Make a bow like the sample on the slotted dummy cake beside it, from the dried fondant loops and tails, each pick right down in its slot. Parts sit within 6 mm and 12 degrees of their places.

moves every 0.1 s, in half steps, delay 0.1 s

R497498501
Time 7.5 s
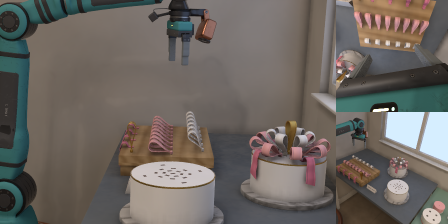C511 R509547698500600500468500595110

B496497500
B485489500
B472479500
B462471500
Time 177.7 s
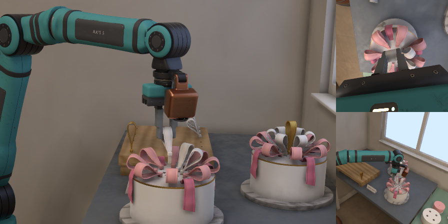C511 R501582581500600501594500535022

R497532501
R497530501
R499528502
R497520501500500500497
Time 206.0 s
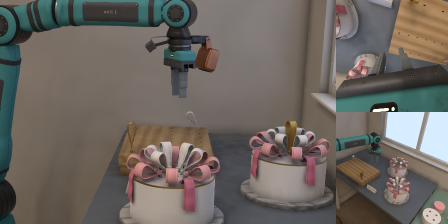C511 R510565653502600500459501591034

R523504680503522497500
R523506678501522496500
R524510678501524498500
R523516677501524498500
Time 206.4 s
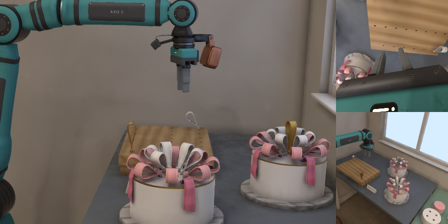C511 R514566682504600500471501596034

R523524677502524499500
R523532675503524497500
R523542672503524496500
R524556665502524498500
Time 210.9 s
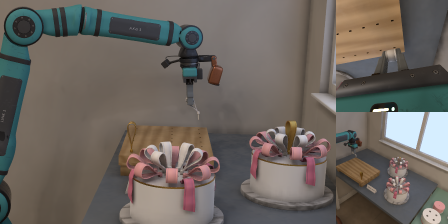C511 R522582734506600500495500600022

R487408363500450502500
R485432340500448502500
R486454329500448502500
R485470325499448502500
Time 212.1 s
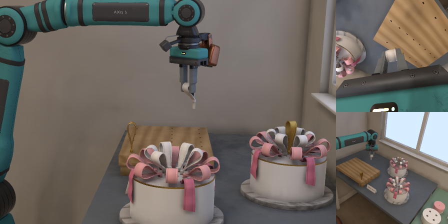C511 R516564652502600503418500558022

R486500321497448502500
R486498322497448502500
R485500321496446502500
R487498319496446500500
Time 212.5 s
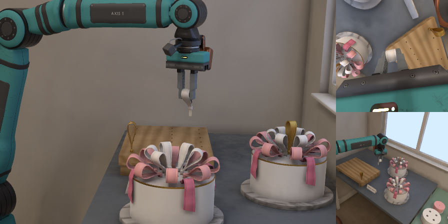C511 R514565627501600503406500535022

R486500319496446499500
R486498320498448500500
R487500320498448500500
R487500320496448500500
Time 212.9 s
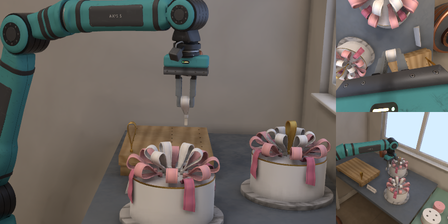C511 R512564598501600502400500506022

R488500324496448500500
R486502333496452500500
R488506355496458500500
R492512386498466500500
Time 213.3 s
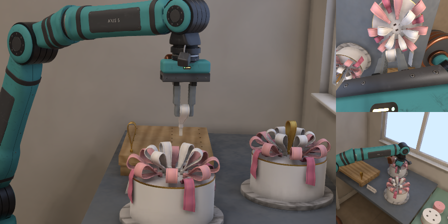C511 R510565570500600501403501478022

R494510426498476501500
R495506461
hold
hold
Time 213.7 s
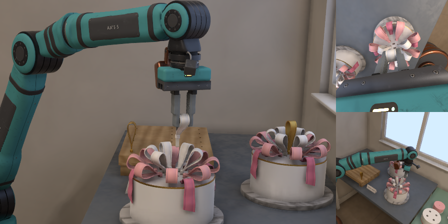C511 R510567557500600501406500465022

R497498501
hold
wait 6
R497496503
hold
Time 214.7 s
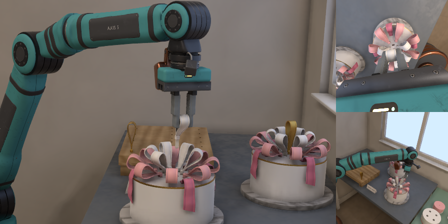C511 R510567557500600500406500465022

hold
R497522503
R497548501
R497572501
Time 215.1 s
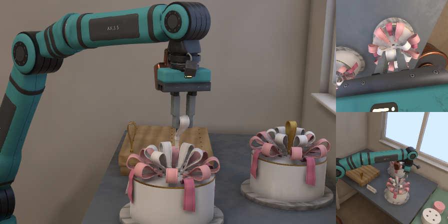C511 R510570557500600500406500465022

R497580501
R497570501
R497554503
R497540501
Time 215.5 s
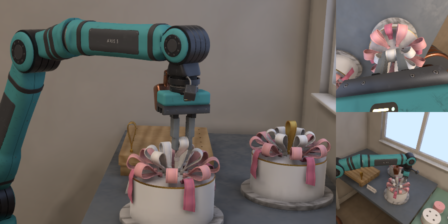C511 R510582557500600500406500465022

R497532501
R497530501
R497526501
R497516501
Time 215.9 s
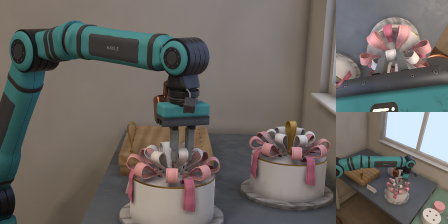C511 R510587557500600500406500465022

hold
R497500501
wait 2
R497498501500500500512
hold
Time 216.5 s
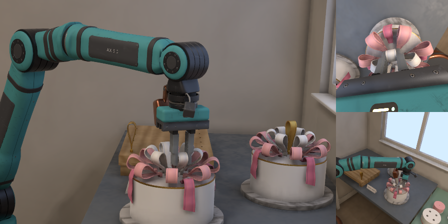C511 R510589557500600500406500465022

hold
hold
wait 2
R497470501
R496444505501502498500
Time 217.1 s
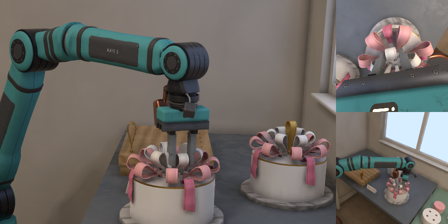C511 R510588557500600500406500465034

R490410522501516498500
R482398549500534500500
R468412591500556500500
R456440629500572500500
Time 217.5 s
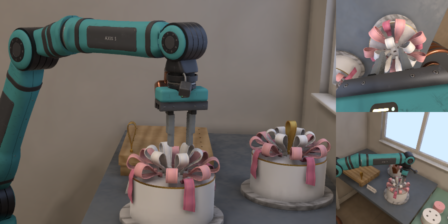C511 R508574563500600500402500479034

R444468656500582500500
R438484666500588500500
R438494669500588500500
R438498668500590500500
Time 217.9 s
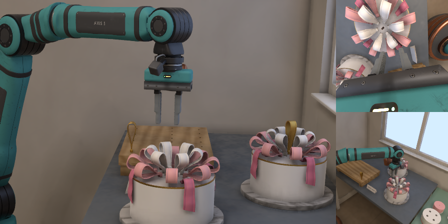C511 R499571589500600500403500526034

R439498667500590500500
R439498669502590499500
R439500669502588499500
R439504670502588499500
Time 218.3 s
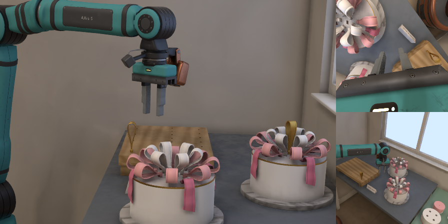C511 R488571619500600500432500573034

R439510668501588499500
R439518665501588498500
R442528655501586498500
R447540639501578498500
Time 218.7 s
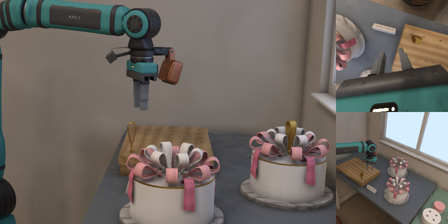C511 R480574642500600499468501595034

R461550605502564501500
R475552568502548500500
R488538535502530500500
hold
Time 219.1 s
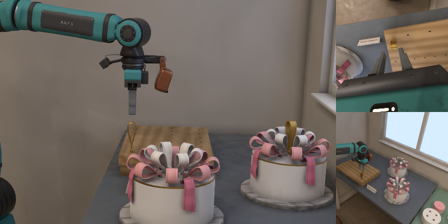C511 R475582656500600500499500600034

hold
hold
hold
R498516500
R498534500
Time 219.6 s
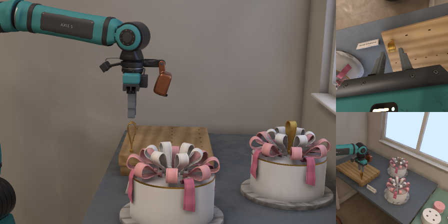C511 R475583656500600500501500600034

R496550502
R498554502
R498548502
R498538500
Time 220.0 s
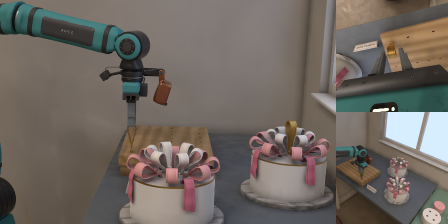C511 R475592656500600500501500600034

R498522500
R496510500
hold
hold
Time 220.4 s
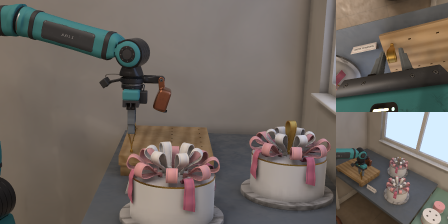C511 R475595656500600500501500600034

hold
R498498500500500500497
hold
R498498502500500500497
hold
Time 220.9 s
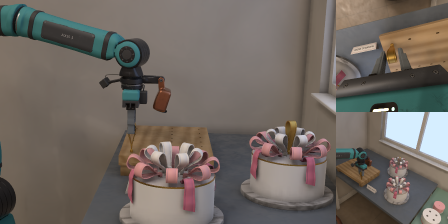C511 R475595656500600500501500600028

R498498502500500500497
hold
R498498500500500500497
hold
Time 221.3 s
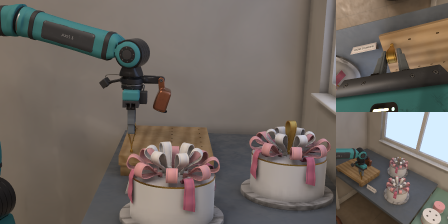C511 R475595656500600500501500600022

R498496500500500500497
hold
R498496500500500500497
hold
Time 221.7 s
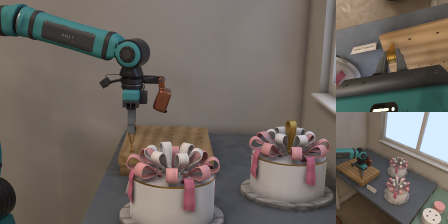C511 R475595656500600500501500600019

R498494502
R498476502
R498450502
R498424500
R498402498500504498497
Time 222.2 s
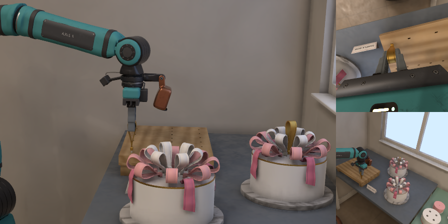C511 R475589656500600500501500600018

R504384484500518498500
R509370464500534500500
R523376425500548500500
R535394389500554500500
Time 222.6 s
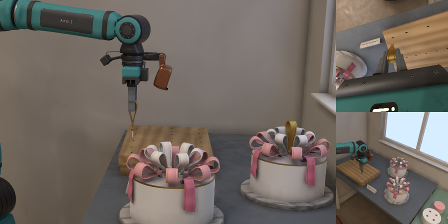C511 R476572653500600500512500599018

R547422357500558500500
R551444342500560500500
R556466333498562501500
R555480330498562501500
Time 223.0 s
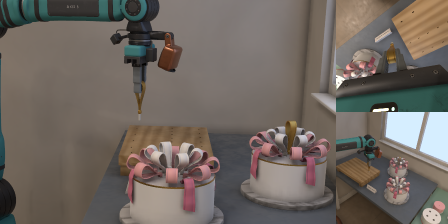C511 R485559628501600501546499589018

R556490326498560501500
R556496327498560501500
R556500326500560500500
R556502329500560500500
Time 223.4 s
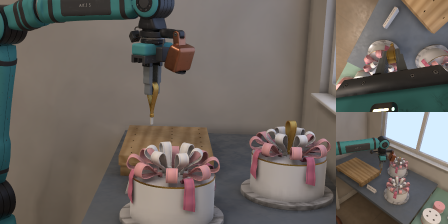C511 R493558604500600500570500571019

R553502336500558500500
R548504349497554500500
R538508378497544501500
R528512410497534501500
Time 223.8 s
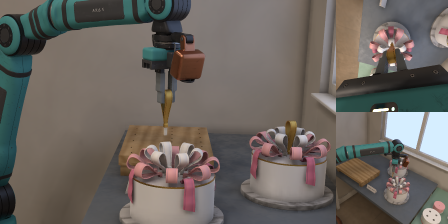C511 R502558578500600501589500546019

R514510447
hold
hold
hold
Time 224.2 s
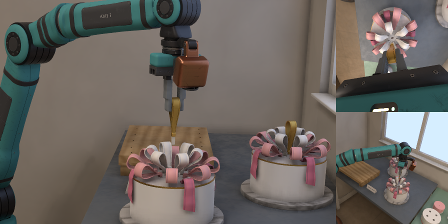C511 R505560569500600500594500535019

hold
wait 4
R497522501
R499546502
R499572502
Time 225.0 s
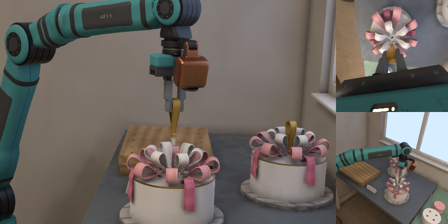C511 R505562569500600500594500535019

R499580502
R497572503
R497558503
R497542503
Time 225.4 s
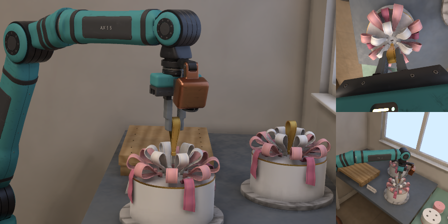C511 R505574569500600500593500535019

R497532501
R497528501
R497526501
R497518501
